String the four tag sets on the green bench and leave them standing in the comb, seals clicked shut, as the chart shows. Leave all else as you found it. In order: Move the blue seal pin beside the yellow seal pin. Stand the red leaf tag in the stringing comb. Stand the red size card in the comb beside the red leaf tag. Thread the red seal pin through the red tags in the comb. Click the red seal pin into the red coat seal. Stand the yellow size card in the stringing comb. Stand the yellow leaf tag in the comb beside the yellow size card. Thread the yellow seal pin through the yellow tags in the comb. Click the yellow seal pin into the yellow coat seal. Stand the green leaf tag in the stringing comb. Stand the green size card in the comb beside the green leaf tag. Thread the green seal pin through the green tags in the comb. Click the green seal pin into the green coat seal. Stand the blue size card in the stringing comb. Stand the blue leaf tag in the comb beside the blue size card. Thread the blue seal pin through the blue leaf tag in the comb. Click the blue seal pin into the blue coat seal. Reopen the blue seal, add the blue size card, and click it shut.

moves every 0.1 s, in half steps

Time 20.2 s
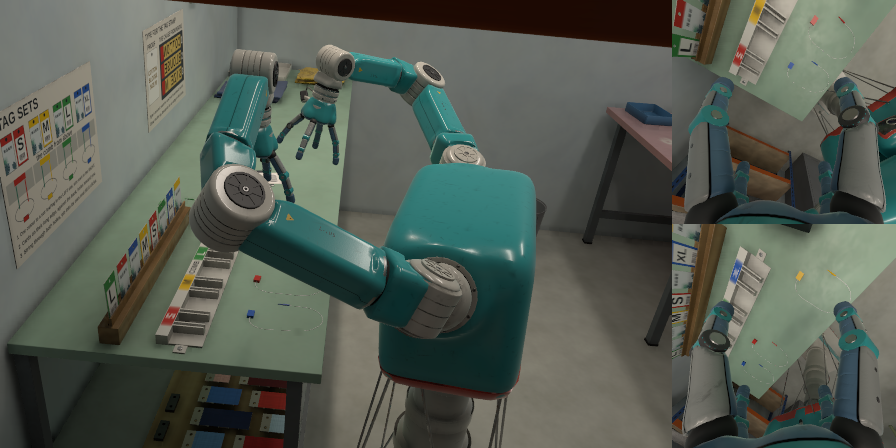C528 R493634600475596489594521473126t500427623i572500623m500572623r428500623e562603646 L471620503500600500527500596126t500573623i573500623m500427623r427500623e473596437

hold
hold
hold
hold
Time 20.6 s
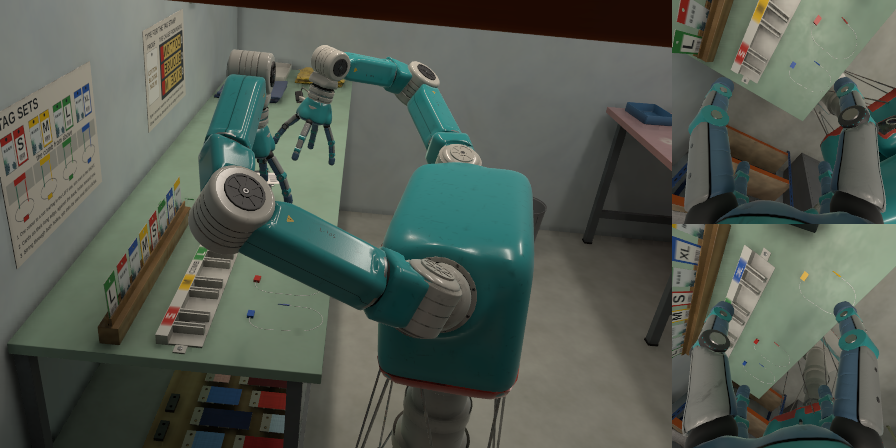C528 R491634599476596489595521475126t500427623i572500623m500572623r428500623e559603646 L470619501500600500525500597126t500573623i573500623m500427623r427500623e473596436

hold
hold
hold
hold
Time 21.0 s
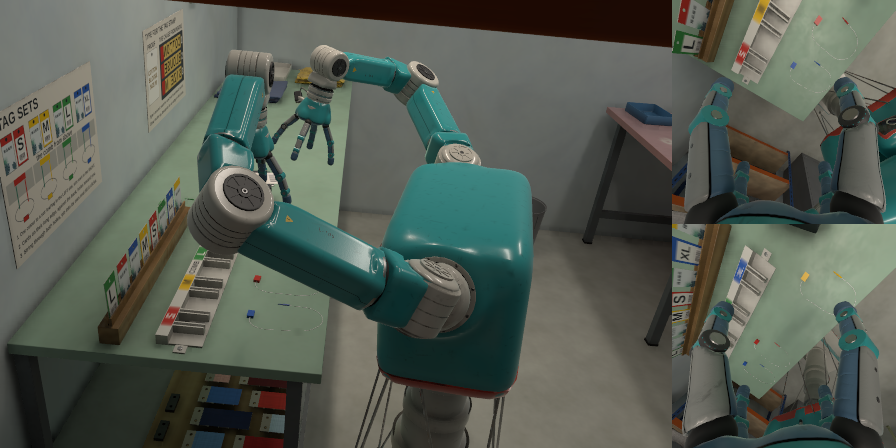C528 R490634599476596489595521475126t500427623i572500623m500572623r428500623e559603646 L470620501500600500525500597126t500573623i573500623m500427623r427500623e473596436

hold
hold
hold
hold
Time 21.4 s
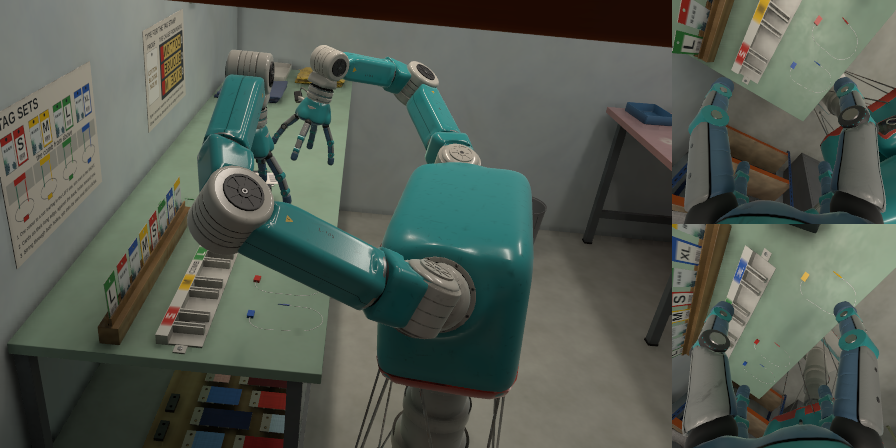C528 R490634599476596489595521475126t500427623i572500623m500572623r428500623e559603646 L470620501500600500525500597126t500573623i573500623m500427623r427500623e473596436

Ri501500500r499500500
Ri506500497r494500497
Ri512500494r488500494
Ri515500491r485500491
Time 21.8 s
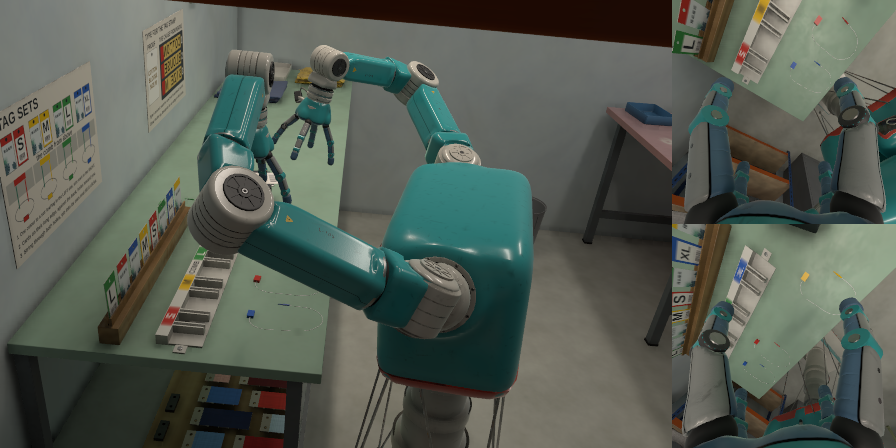C528 R490634599476596489595521475126t500427623i580500620m500572623r420500620e559603646 L470620501500600500525500597126t500573623i573500623m500427623r427500623e473596436

Ri515500491r485500491
Ri512500491r488500491
Ri509500493r491500493
hold
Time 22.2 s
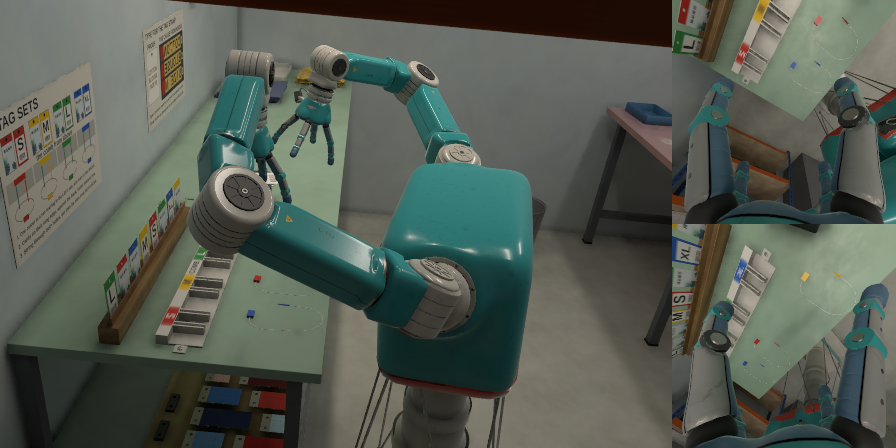C528 R490634599476596489595521475126t500427623i593500612m500572623r407500612e559603646 L470620501500600500525500597126t500573623i573500623m500427623r427500623e473596436

Ri502500498r498500498
R501498497500502500500t500507500i503500497m500494500r497500497 L501498497500498500500t500493500i493500500m500507500r507500500
R502504488500506500500t500512500m500488500 L500502494502492499500t500488500i488500500m500512500r512500500e503496488
R500510480499510498500t500511500m500489500 L496506491502486499500t500489500i488500500m500511500r512500500e507492480
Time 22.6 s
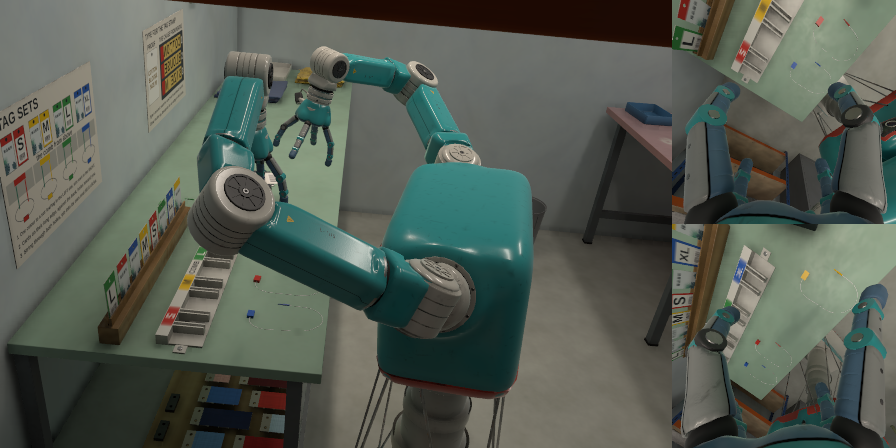C528 R490635598476596489594521473119t500434624i592500612m500567624r408500612e558603646 L469620501501600500522500598119t500566624i566500624m500434624r434500624e473595435

R500514474498514496500t500509499m500490499 L495510487504482500500t500491500i489500500m500511500r511500500e510488472
R501516471500516496500t500507500m500489500 L494512485504480500500t500494500i489500500m500511500r511500500e512488467
R502516469501516497500t500505500m500489500 L495512483504478500500t500495500i489500500m500511500r511500500e513488469
R501518467499516498500t500505500m500488500 L493512483504478500500t500495500i489500500m500511500r511500500e509496470
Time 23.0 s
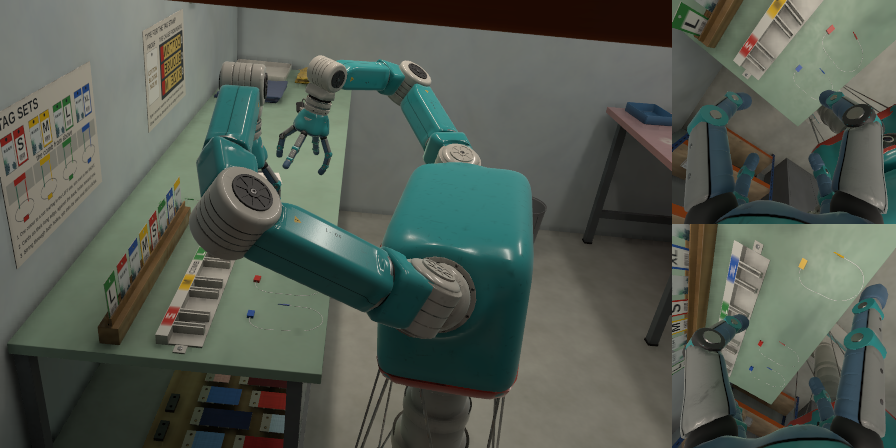C528 R490639591477597492590518461094t500445623i592500612m500552623r408500612e554602645 L467624497500600504505496600094t500556624i551500623m500448623r449500623e476593428

R500518470498516496500t500506500m500489499 L493512483504478498500t500494500i489500500m500511500r511500500
R498516470498516496500t500507500m500488496 L493512483504478498500t500492500i489500500m500511500r511500500
R500516470501518497500t500508500m500488492 L493512483504478500500t500492500i488500500m500512500r512500500
R502518469501518497500t500508500m500487489 L493512483504478500500t500491500i488500500m500512500r512500500
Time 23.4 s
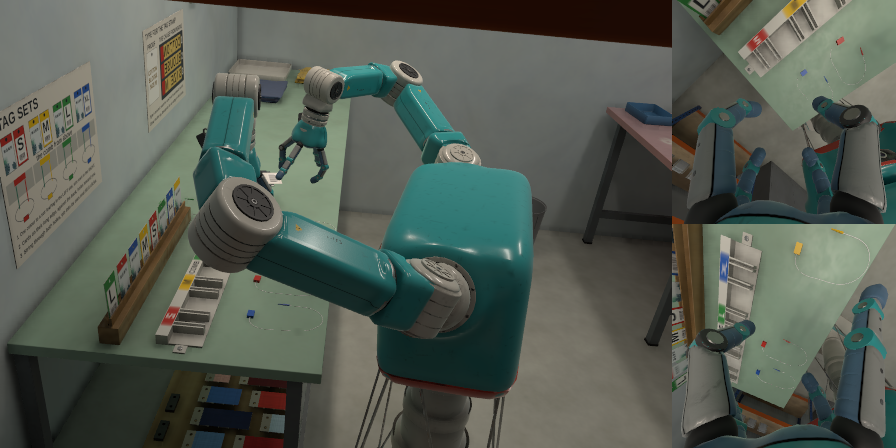C528 R490644584479598494585515449070t500453623i592500612m500537618r408500612e548602642 L466627494500600507488493599072t500547624i539500624m500461624r461500624e476594423

R500518470498516496500t500508497m500489491 L493512483504480498500t500492500i488500500m500512500r512500500
R500518470498516496500t500508495m500489495 L493512483504480498500t500489500i487500500m500513500r513500500
R500516470499516498500t500510492m500490498 L493512483504478500500t500488500i488500500m500512500r512500500
R499516468499516498500t500512490m500487499 L495512483504478500500t500487499i494500499m500506499r506500499
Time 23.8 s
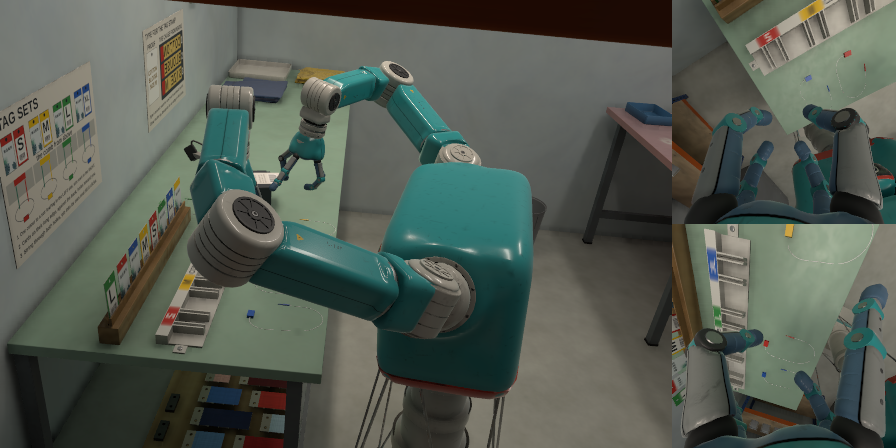C528 R489648578481598495579513440049t500463618i592500612m500525611r408500612e542602639 L464630491499600510474491596049t500536624i526500624m500473624r474500624e477596417

R500518470498516496500t500511493m500488500 L496512484504478500500t500487499i495500499m500505499r505500499
R500518470500518496500t500508496m500495500 L494512485504478500500t500494498i491500497m500509497r509500497
R500518470501518497500t500506499m500495500 L493512483504478498500t500499500i499500500m500501500r501500500
R500516470499516498500t500505500 L493512483504478498500t500499500i498500500m500502500r502500500
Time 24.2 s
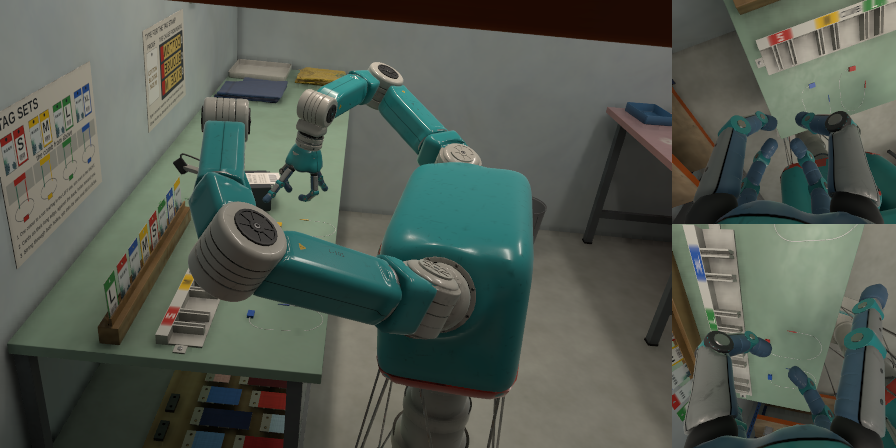C528 R489653571483599498570510429027t500475611i592500612m500515611r408500612e535602635 L462634487498599513456488589033t500526622i520500622m500480622r480500622e479597412

R500516470498516496500t500505500 L494512485504478500500t500489497i487500494m500513494r513500494
R500518470498516496500t500507500 L493512483504478500500t500496501i502500501m500499501r498500501
R499518468499516498500 L493512483504478500500t500498499i497500499m500503499r503500499
R500516470499516498500t500505500 L493512483504478498500t500503502i508500503m500492503r492500503
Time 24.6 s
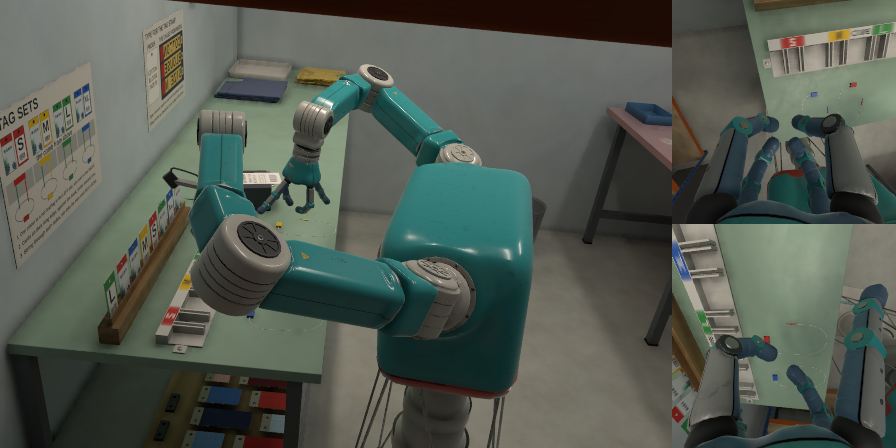C528 R489657564485599499560508421018t500482612i592500612m500513611r408500612e529603630 L460637483495599515442485580024t500521622i517500621m500484621r483500621e480599408

R500516470498516496500t500505500 L494512485504480498500t500501501
R500518470500518496500t500502498m500496498e474500474 L493512483504478500500
R500518470501518497500t500502500m500499500e476496473 L493512483504478500500
R500516470499516498500t500501500i502500498m500501500r498500498 L495512483504478500500
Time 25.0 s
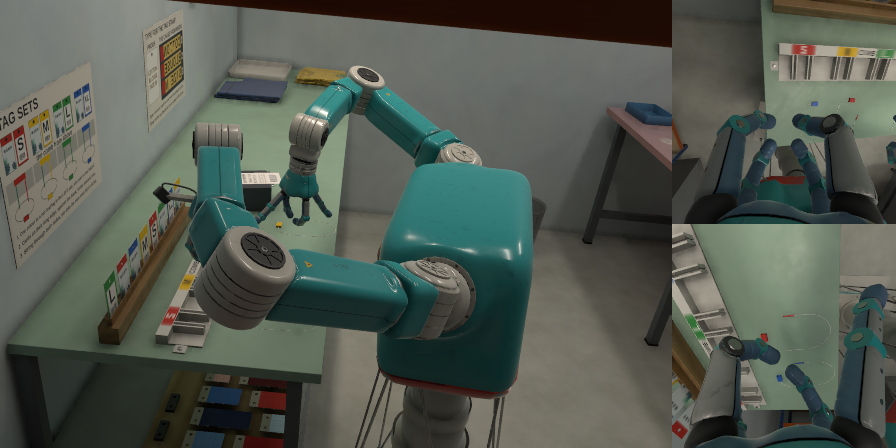C528 R488661558488599500551506414013t500485611i592500612m500512610r408500612e523603625 L458640480493598517431483570029t500522623i521500623m500479623r479500623e482600403

R500518470498516496500m500502501 L496512484504478500500
R500518470498516496500t500501500i504500496 L494512485504478500500
R500518470499516498500r498500498 L493514483504480498500
R500518470499516498500 L493512483506478498500
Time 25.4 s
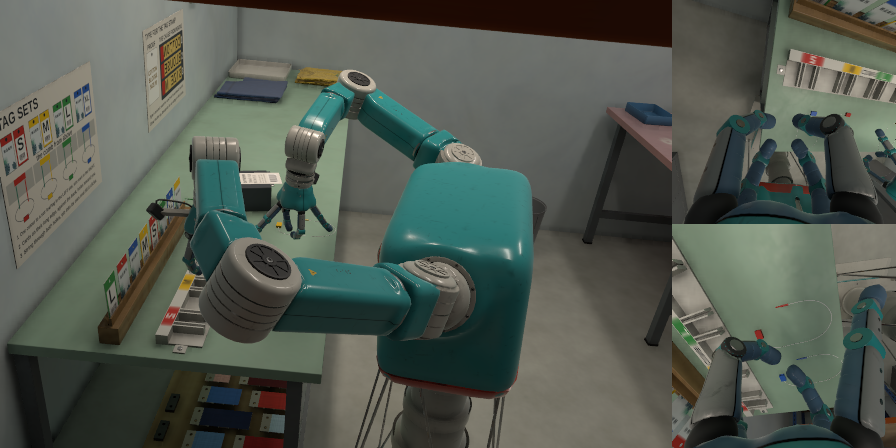C528 R488666551491600501538504408013t500487611i592500612m500513611r409500613e518604619 L456644477491598520419481555030t500522623i521500623m500479623r479500623e484602399

R500518470498518496500 L494512485504478500500
R500516470498518496500 L494512485504478500500
R500516470498516496500r496500497 L494512485504478498500
R500518470501516497500 L493512483504478498500
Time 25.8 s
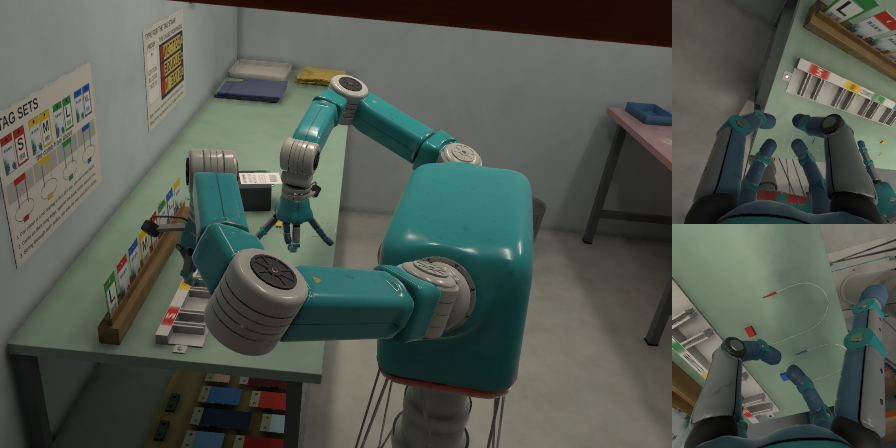C528 R488670545493600500528502404013t500487611i592500612m500513611r410500614e513606613 L455647474488597521411480542030t500522623i521500623m500479623r479500623e486603396

R500518470501516497500 L493512483504478500500
R500516470499516498500r497500497 L496510484504480500500
R501518471498516496500r497500497 L497508488504486500500
R498518470498516496500r497500497 L497506493502490499500
